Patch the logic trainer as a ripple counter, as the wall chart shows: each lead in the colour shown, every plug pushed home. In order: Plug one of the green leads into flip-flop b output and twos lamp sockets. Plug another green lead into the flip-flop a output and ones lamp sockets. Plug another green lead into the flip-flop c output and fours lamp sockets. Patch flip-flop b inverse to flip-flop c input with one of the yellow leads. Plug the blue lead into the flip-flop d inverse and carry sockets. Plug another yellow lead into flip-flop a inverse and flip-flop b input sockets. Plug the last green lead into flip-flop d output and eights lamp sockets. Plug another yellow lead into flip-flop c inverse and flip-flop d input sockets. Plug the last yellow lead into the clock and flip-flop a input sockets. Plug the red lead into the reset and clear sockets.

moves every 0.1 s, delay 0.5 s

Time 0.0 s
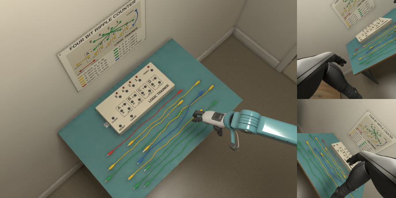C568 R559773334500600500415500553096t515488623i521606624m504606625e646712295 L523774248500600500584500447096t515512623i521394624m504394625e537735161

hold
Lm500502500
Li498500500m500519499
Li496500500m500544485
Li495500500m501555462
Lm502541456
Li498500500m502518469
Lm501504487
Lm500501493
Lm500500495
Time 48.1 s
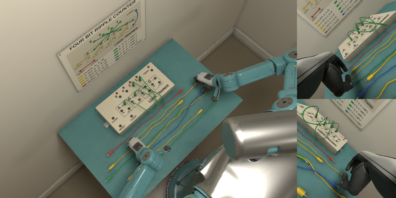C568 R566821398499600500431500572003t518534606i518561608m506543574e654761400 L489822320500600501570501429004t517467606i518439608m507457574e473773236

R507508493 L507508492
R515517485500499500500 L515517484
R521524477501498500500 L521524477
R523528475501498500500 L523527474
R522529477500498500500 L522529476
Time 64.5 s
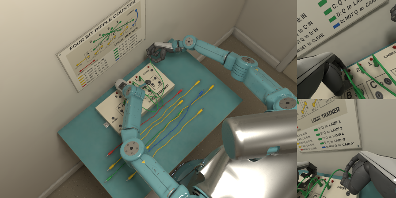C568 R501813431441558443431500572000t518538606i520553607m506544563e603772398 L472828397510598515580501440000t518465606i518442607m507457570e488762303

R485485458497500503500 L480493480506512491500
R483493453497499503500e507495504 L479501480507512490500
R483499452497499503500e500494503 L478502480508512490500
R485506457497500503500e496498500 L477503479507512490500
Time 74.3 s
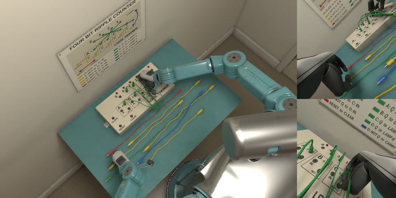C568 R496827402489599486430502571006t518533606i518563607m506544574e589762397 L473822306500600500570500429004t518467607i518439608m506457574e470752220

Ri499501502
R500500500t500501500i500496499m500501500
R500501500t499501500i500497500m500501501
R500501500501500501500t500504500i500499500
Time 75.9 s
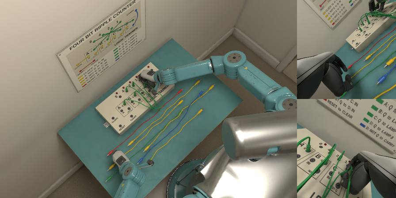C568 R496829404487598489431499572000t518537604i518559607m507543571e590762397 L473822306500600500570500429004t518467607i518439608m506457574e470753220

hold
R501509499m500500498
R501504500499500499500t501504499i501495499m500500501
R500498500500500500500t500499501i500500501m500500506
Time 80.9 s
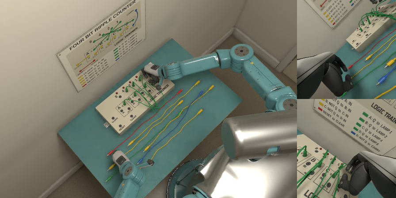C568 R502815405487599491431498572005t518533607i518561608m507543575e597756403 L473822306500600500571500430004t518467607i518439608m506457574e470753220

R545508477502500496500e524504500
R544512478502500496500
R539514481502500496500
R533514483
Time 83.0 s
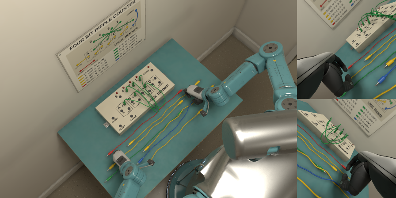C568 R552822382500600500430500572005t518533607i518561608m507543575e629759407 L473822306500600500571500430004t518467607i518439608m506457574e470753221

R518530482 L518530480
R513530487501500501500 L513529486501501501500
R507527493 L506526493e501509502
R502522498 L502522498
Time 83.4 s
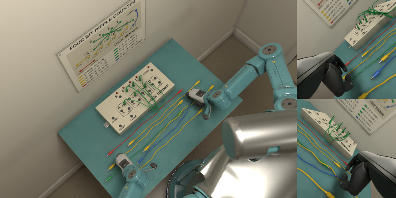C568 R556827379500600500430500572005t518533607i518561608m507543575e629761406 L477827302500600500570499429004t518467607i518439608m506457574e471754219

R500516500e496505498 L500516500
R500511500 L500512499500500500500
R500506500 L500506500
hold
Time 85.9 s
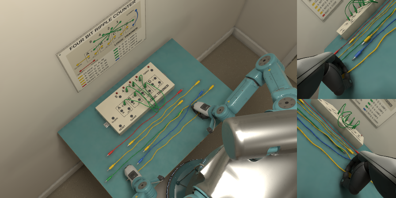C568 R563846372499600501430498572000t518538605i519553606m507543568e631772401 L484846295499600501569501428000t518462605i519447607m507457568e474761219

R472473511491497509500e502480508 L485474530508500492500
R466473512490497511500e499480508 L483473535509500490500
R464473512488497511500 L482472538510500489500
R464473512488497511500 L481472539510500489500
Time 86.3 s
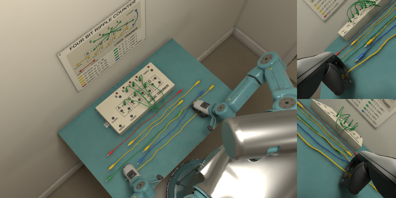C568 R561842373496600499430498571000t518538605i519553607m507544565e632770402 L482842296501600503569501428000t518462606i519447607m507457565e474759217

R463474511488497512500 L482474539510500489500
R461476511488497512500 L483476540510500489500e491496519
R460480510488497512500 L483480540511500489500e491497523
R459483509488497513500 L484484541511500489500
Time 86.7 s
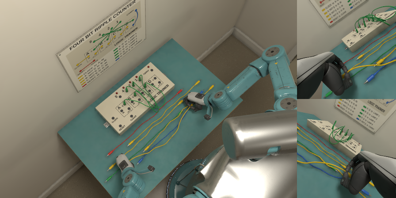C568 R549830376484598486427498569000t518538606i519553607m507545563e634762405 L477830309513598514569501428000t518462605i519447607m507456563e472754219

R458488507487497513500 L485488542510500488500
R457491506487497512500 L486492543510500488500
R456493505488497512500 L487494543511500489500
R456495505488497512500 L487494542511499489500
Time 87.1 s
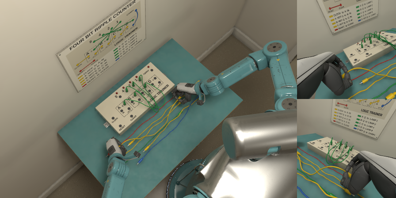C568 R533819380470589467424498565000t518538606i519553607m507545563e631757407 L469819326529591528569500428000t518462605i519447607m507456563e468752225

R458497505488497512500 L487495541510499489500
R461498505489498511500 L487497539509499490500
R469507506492499509500 L489502530507500492500
R477517507494499507500e470510487 L490507521506500494500
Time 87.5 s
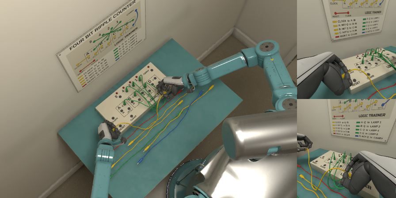C568 R514812383457575449422497562000t518538606i519553607m507545563e622757408 L463813345544580542569500427000t518462605i519447607m507456563e465753238

R487520506496499504500 L493509513504500496500
R494516504498500502500 L496508506
R498509503 L498504502501499500500
hold
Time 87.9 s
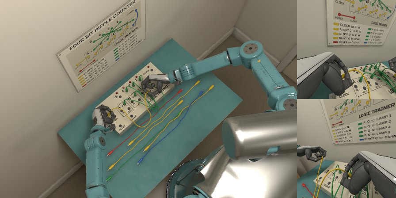C568 R495810384449556435420495559000t518538606i519553607m507545563e605756406 L458810363555565553569500428000t518462605i519447607m507456563e466760253

hold
hold
hold
hold
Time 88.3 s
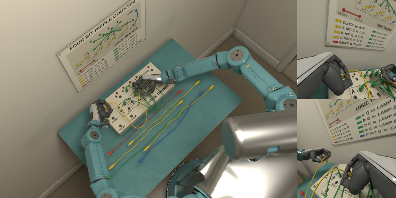C568 R488817386446548431419493558000t518538606i519553607m507545563e595760401 L454813370559558556569499428000t518462605i519447607m507456563e470769261

R502510498503500503500
R504518496505500505500
R504518498
R501512501501500501500
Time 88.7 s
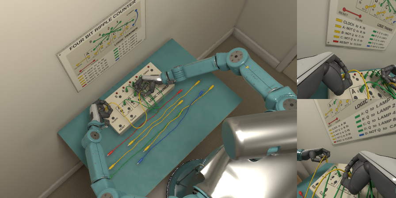C568 R488818386446548431419493559000t518538606i519553607m507545563e595761400 L454813370559558557570500428000t518462605i519447607m507456563e470769261

R499509502
R499508501
R499506500
R499503500
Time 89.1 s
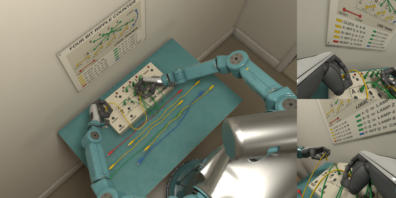C568 R489821386444549433420488558000t518538606i519553607m507545563e596766399 L454813370559558557570500428000t518462605i519447607m507456563e470769261

R499501501
R500500504499500498500
R501498507499500495500
R502497510499500493500
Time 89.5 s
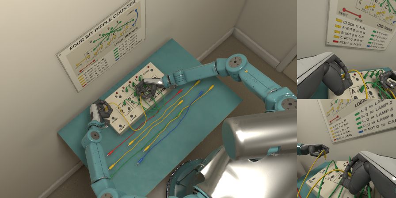C568 R489825386443549434420486558000t518538606i519552607m507545563e595768397 L454813370559558557570500428000t518462605i519447607m507456563e470769261

R502497512499500492500
R503499513499500492500
R503502511500500494500
R503505508501500495500
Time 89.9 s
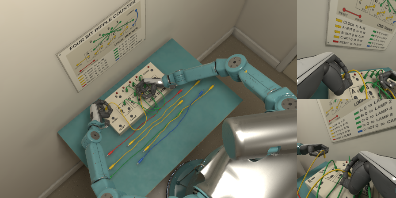C568 R489825387443549434420487558000t518538606i519552607m507545563e595768397 L454813370559558557570500428000t518462605i519447607m507456563e470769261

R502507505504500494500
R502507504508501492500
R502506503507501493500
R502505502
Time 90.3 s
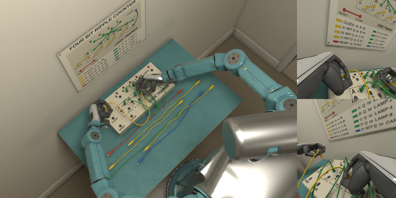C568 R490824391449553433419496558000t518538606i519553607m507544563e592760399 L454813370559558557570500428000t518462605i519447607m507456563e470769261

hold
R502505502500500499500
hold
hold
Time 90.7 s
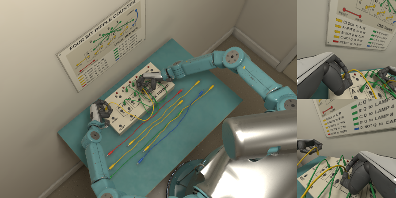C568 R491826393453561436419499559000t518537606i519553607m507544563e590756400 L454813370559558557570500428000t518462605i519447607m507456563e470769261

hold
R502504502
hold
hold
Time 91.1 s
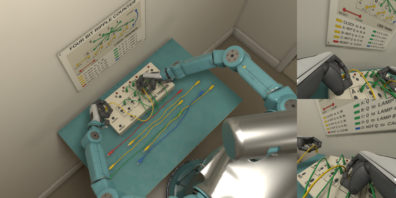C568 R491826394454564438419499559000t518537606i519553607m507545563e590755400 L454813370559558557570500428000t518462605i519447607m507456563e470769261

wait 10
R501501501500500500500
R500499500501500499500t500502499i500500499m500499504
R500497500506500495500t499497500i499506500m499499509
R501496501511500491500t500495501i499508500m499500508
R500496500514500490500t500495501i499507501m500500506
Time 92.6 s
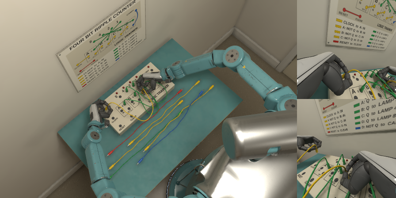C568 R491826394455564438419499559000t518537606i519553607m507545563e590755400 L454813370559558557570500428000t518462605i519447607m507456563e470769261

R499498499515500489500i499505501m500500503
R499498499515500488500t500499500i499503500m500500504
R499499499515500488500t500503500i500498500m500500502
R499500499515500489500t500505500i501495500
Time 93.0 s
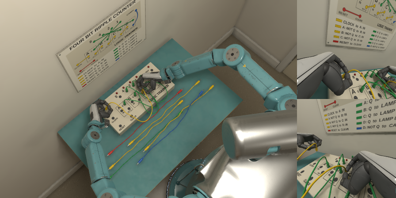C568 R491826394458570442419499559000t518536606i519557607m506543569e590753401 L454813370559558557570500428000t518462605i519447607m507456563e470769261

R500501500515500489500e482483488
R500500500515500488500i501495500m500500499e484488488
R500500499514500489500t499497500i500495500e486493489
R500500499509500493500i500495500e493498494
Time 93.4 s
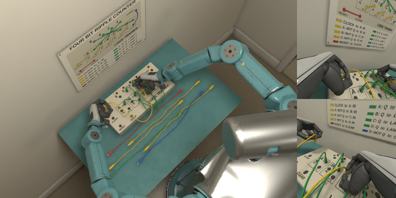C568 R492825394471587460419500559006t518532607i518563608m506543575e584742400 L454813370559558557570500428000t518462605i519447607m507456563e470769261

R500501499i501495500
R500506499t500500499i500499499e502509502
R501510499t501505498i501497498m500500499e504514503
R503513498i500497498m500500497e504515503
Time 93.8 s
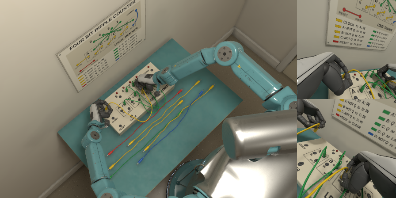C568 R492826395486597481419500559000t518537607i519557608m506543574e576735394 L454813370559558557570500428000t518462605i519447607m507456563e470769261

R504516497e503516502
R503518497m500500497e503518501
R504519497e504517501
hold
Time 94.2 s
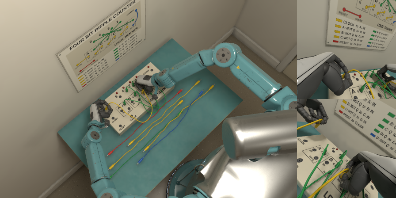C568 R492827395489598486419499559000t517534606i519553607m506543574e575736393 L454813370559558557570500428000t518462605i519447607m507456563e470769261

R504519497
hold
hold
R502510499500500499500i501495500e503509501
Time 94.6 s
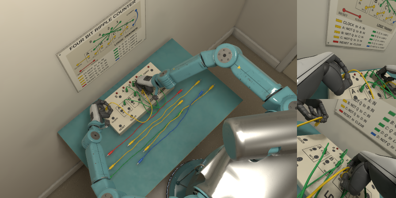C568 R492828395488598487419498559000t517535605i519555606m506543570e576739394 L454813370559558557570500428000t518462605i519447607m507456563e470769261

R500502500500500500500t500501501i500499501m500500501e507508504
R500499500t500499501i499504501m500500502e507507504
R500496500t500498501i499506501m500499503e507506504 L502498501
R502486502i499506501m500500502e508497506 L509489505501499500500
R504477506499500501500m500500502 L517482509501497500500
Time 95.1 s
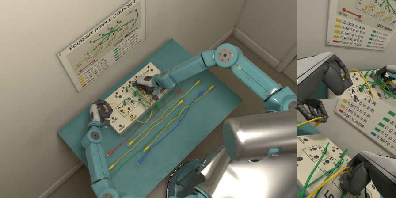C568 R492828395488598487419498559000t517535605i519556606m506543570e577740395 L455813370559558557570500428000t518462605i519447607m507456563e470769261

R505479508498500502500i500501500m500501502 L517485509501497500500
R506487507497499502500 L513492506501498499500
R505492507 L511497505501498499500
R505492508498500501500 L511497506501498500500
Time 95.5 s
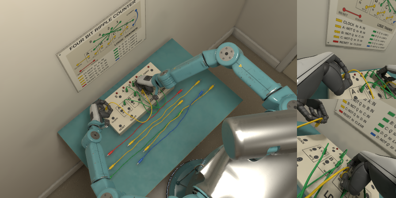C568 R492827395488598487419498559001t517534606i518558607m507543572e580743397 L454813370559558557570500428000t518462605i519447607m507456563e470769261

R506492508497499501500 L513496509501498500500
R506493508497499502500 L513495507501499500500e493459520
R505493508 L512495505502499499500e495457521
R506493509498500501500 L511496504501498499500
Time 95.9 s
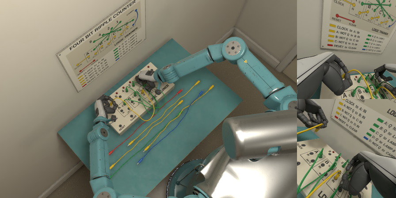C568 R494819398486598484419498558004t517533606i518561608m507543574e584738400 L461807374557556560572501431000t518462605i519447607m507456563e467763260

R514496518494498503500 L519500509501496499500
R523500530490497505500e531509512 L530500515502494500500e509477533
R527503538489498507500e539525513 L536502519503493500500e513487533
R526504538489498507500e540539508 L536502519503493500500e513498529
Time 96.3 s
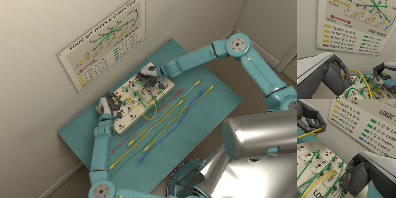C568 R496816401485597481418499558004t517533607i518561608m507543574e588736402 L466805377555555563574502433000t518462605i519447607m507456563e464751265

R526506536490497507500e533543502 L536503518503493499500e513506526
R526509535491497506500e523539497 L534508517503493499500e512517522
R524512533492497506500e511533494 L530515515503494499500e513525518
R518511524494498505500 L519523510e510533509
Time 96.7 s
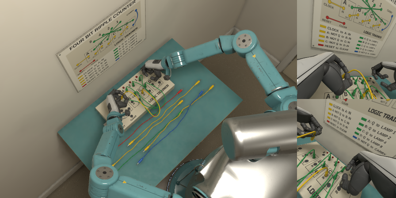C568 R502814409481594472417500556004t517533607i518561608m507543574e596736406 L474804381552552567578504437000t518462605i519447607m507456563e466738277

R511507514496498503500 L508528504e507534501
R505503506498499501500 L501525500
L500517500
L500509500
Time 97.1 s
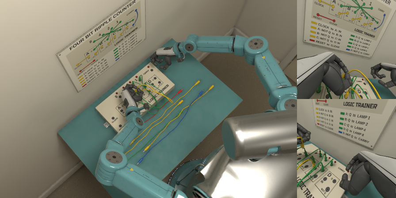C568 R513816424474586457415500553004t517533607i518561608m507543574e610753408 L489805390545549575584506446000t518462605i519447607m507456563e471740288

hold
hold
hold
hold
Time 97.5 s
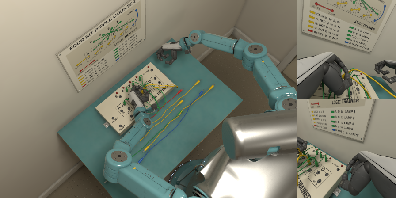C568 R518820432471582450414500551004t517533607i518561608m507543574e610760406 L494816393543547577585507448000t518462605i519447607m507456563e475753291

hold
hold
L503505498502499506500e503508500
L506510497503499512500e505517498
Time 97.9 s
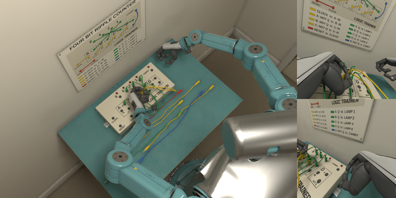C568 R518819432471582451414500551004t517533607i518561608m507543574e610760406 L494818393543547577585507448000t518462605i519447607m507456563e475755291

L508512496503499515500e507522497
L506512496504498514500e507522496
L503510497503499508500e506516498
L499509499e504509499
L497507500
